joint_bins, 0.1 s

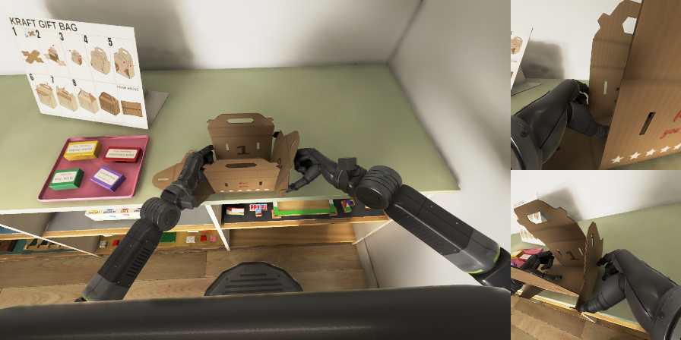R joints 5 51 -32 124 44 -32 65, 378 -102 876, 1 80 -60, 100 -2 0, 59, tips 15 -3 124, 15 97 125, 6 44 75, -10 41 66, -22 39 59. L joints -5 24 -22 107 35 -8 26, 443 84 834, 45 -72 -54, -85 -15 -51, 54, tips 23 -1 126, 15 -96 125, 6 -44 72, -10 -40 64, -22 -40 58. Torso joints 313. Base. Head -2 57. Camera 72 -3 1389, 52 -2 -85, -4 -100 0

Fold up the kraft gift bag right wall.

121 115 134 134 108 114 140 156 128 128 128 128 128 128 128 128 128 128 128 128 128 128 128 128 128 128 128 128 128 128 154 128 128 128 128 128 128 128 128 128 128 128 128 128 128 128 128 128 128 128 128 128
